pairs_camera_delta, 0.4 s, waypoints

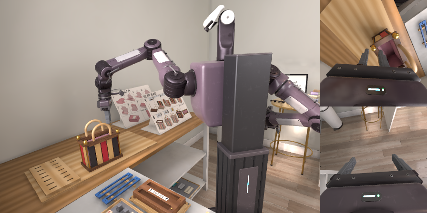R 740 157 1291, 52 54 66, 71 15 -69, 110. L -282 75 1030, 6 96 27, 14 26 -95, 29. Base. Camera 542, -6 -96 -27

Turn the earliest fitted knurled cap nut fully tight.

R: position x=+0 y=+0 z=+0 | L: position x=+0 y=-6 z=-2 rotation rx=-1.5 ry=-25.2 rz=-7.3
